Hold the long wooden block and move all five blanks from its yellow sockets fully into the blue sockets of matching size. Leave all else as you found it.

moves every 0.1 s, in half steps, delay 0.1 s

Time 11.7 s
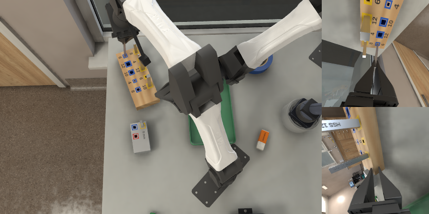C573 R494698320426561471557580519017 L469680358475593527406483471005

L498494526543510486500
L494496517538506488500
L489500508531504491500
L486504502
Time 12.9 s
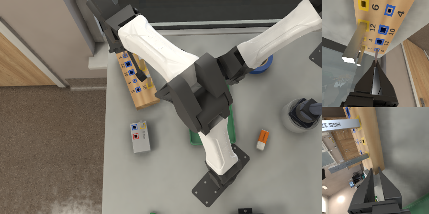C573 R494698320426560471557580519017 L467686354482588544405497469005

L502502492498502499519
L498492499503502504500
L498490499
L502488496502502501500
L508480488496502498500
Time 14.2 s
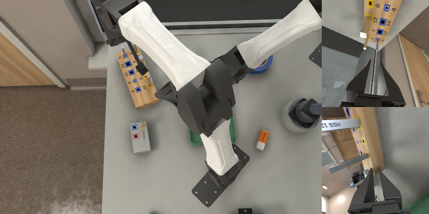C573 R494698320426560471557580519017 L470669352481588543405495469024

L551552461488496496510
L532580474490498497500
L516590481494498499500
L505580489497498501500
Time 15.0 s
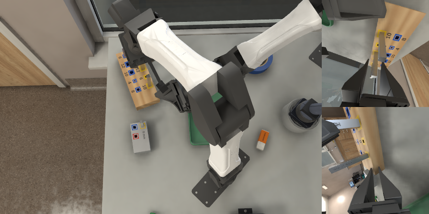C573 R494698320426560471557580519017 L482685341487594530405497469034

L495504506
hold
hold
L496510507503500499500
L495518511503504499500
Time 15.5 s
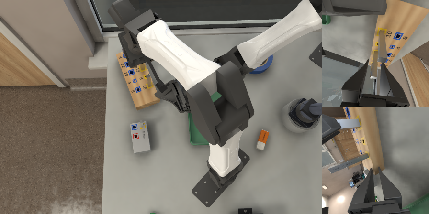C573 R494698320426560471557580519017 L482686342486594531405497469034

L496524512
L501524512501504498500
L500518509
L500512509503502499500
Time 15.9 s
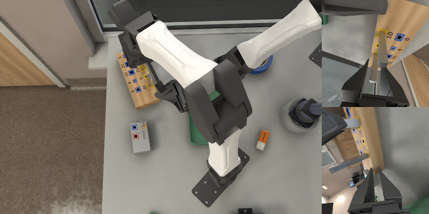C573 R494698320426560471557580519017 L482689342487594531405497470034

hold
L499504506
hold
L500502504503502499466
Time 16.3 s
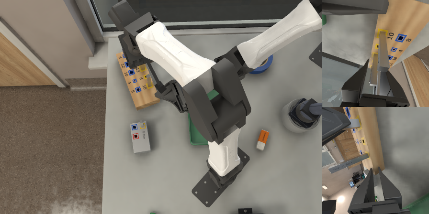C573 R494698320426560471557580519017 L482690343488594531405498470034

hold
hold
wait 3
L505486494501502498500
L510468485499502497500
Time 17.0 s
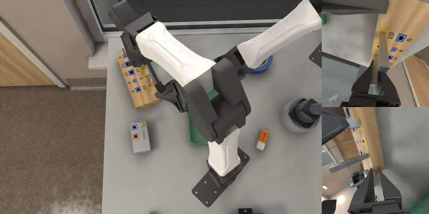C573 R494698320426560471557580519017 L481690343488594532405498470011

L515448480498502495500
L517436480496504491500
L513446484490506484500
L503460490484506478500
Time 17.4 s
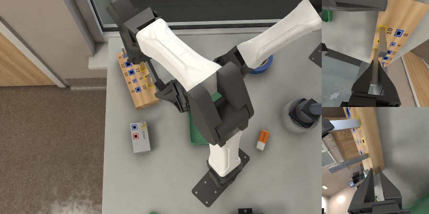C573 R494698320426560471557580519017 L481683343488593533405498470011

L482476504482504473500
L463484515481502472500
L450494526489502478500
L450502526496502487500
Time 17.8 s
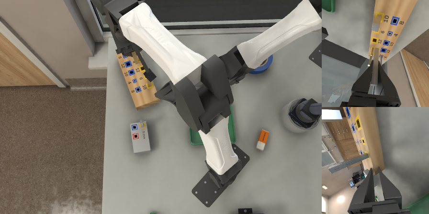C573 R494698320426560471557580519017 L475677347495595530405504470011

L470512509
L486514497499502493500
L498512490
L503510490498502495500
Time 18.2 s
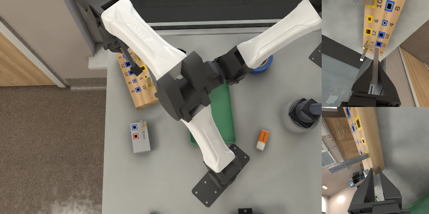C573 R494698320426560471557580519017 L468679349498596529405507469011

hold
hold
L500508500
L499514497503502499500
L499520497
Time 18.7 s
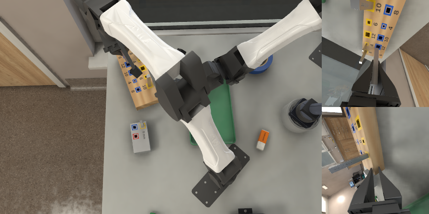C573 R494698320426560471557580519017 L469680348500596527405508469011

L497516501
L495512504504502502500
L495512506
L480514512504502506500
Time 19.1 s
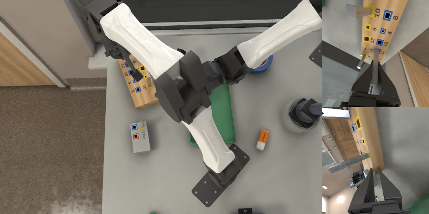C573 R494698320426560471557580519017 L469683346501596526405509469011

L464514517505502512500
L451510520504504518500
L443508523507504522500
L452508518
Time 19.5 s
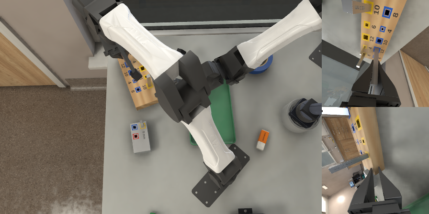C573 R494698320426560471557580519017 L468684347500596527405508469011

L460506517
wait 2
L456500525511502526500
L453496530517500533500
L459496528517498536500
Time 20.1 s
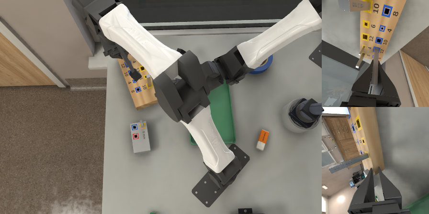C573 R494698320426560471557580519017 L468684347499596527405508469011

L468500524517498536500
L477504518
L486506513512498524500
L492508512509498518500
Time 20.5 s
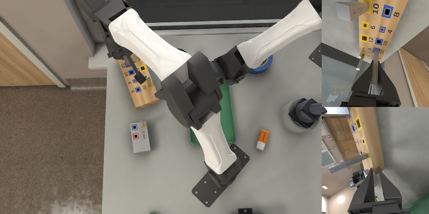C573 R494698320426560471557580519017 L469685347491595531405501469011

L498510508505498512500
L498518504504498506500
L499526497501498503500
L501526494498498499500
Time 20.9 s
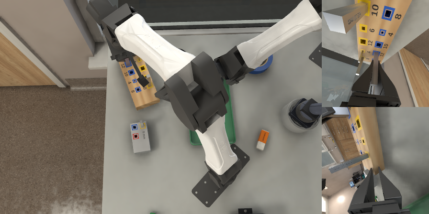C573 R494698320426560471557580519017 L470688347487594532405498469011

L505522489495498497500
L507518490493498496500
L505518489
L505516489
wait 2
L502506492496498498519
L501498494
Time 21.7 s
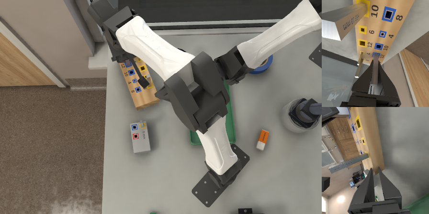C573 R494698320426560471557580519017 L470690347487594532405498469011

L504498493
L508494488495498497500
L515488480491498495500
L518474473488498492500
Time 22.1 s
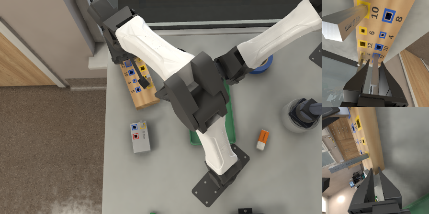C573 R494698320426560471557580519017 L470690347488594531405498469030

L520452470487498491500
L518432473
L509408487493496496500
L501390503501492503500
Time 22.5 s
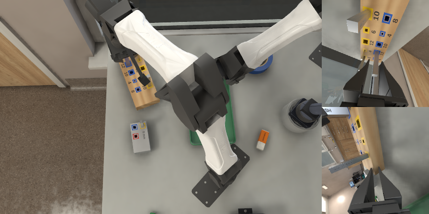C573 R494698320426560471557580519017 L471682345490595529405499469030

L517396520508494506500
L542424528512498508500
L553482523506500505500
L545532514505500503486
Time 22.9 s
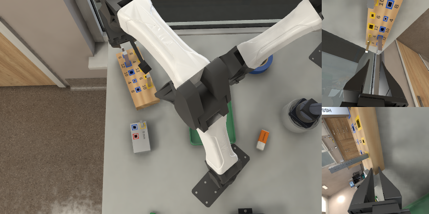C573 R494698320426560471557580519017 L473667350485593535405496469030

L525574504500498500500
L512588499498498499500
L503574499499496502500
L497552501
